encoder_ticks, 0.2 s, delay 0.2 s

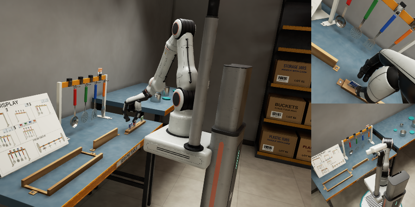R joints 37 12 137 80 32 -134, 486 -168 86, 5 1 -100, 99 15 5, 22, tips 21 44 177, 34 88 178, 9 88 178, -14 57 94, -30 56 85. Torso joints 502. Base. Camera -397 1226 595, 44 -87 -23, -87 -47 10
2466,2180,3608,2956,2409,526,22,21,44,177,34,88,178,9,88,178,-14,57,94,-30,56,85,502,0,0,2048

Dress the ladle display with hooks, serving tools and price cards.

2466,2248,3607,3082,2414,382,6,21,52,177,34,79,178,9,79,178,-14,57,93,-30,56,85,502,0,0,2048
